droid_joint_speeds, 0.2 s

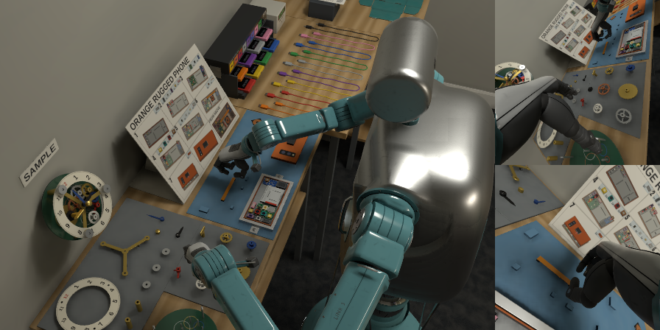R joints 40 22 -51 101 10 -82 53, 519 -110 31, 0 0 -100, 100 -2 0, 6, tips 18 32 106, 18 61 107, 6 44 74. L joints 22 73 -20 123 76 -59 -3, 422 302 149, 0 0 -100, -77 64 0, 96, tips 15 12 123, 21 -106 124, 4 -106 125. Torso joints 317. Base. Camera 88 891 1253, 24 -64 -73, -94 -34 -1

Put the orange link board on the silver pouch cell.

[-0.04, 0.00, -0.02, -0.05, -0.05, 0.10, 0.00, 0.94, 0.000, 0.000, 0.000, 0.000, 0.000, 0.000, 0.000, 0.000, 0.000, 0.00, 0.00, 0.00, 0.00, 0.00, 0.00, 0.00, 0.00, 0.000, 0.000, 0.000, 0.000, 0.000, 0.000, 0.000, 0.000, 0.000, 0.000, 0.000, 0.000, 0.00]
